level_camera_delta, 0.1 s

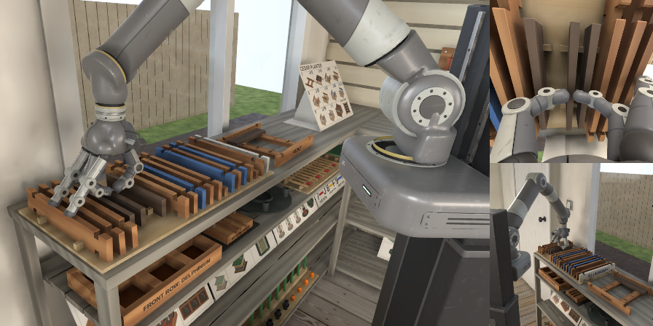R -281 392 712, -5 100 -6, -58 -7 -81, 5, tips 0 -16 158, 30 116 164, 0 13 160, -30 116 165. Base. Camera 448, 2 39 92, 100 -6 0

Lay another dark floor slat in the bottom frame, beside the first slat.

R501501501502500499495t500506497i500493506m500489494r500493505 B500500500
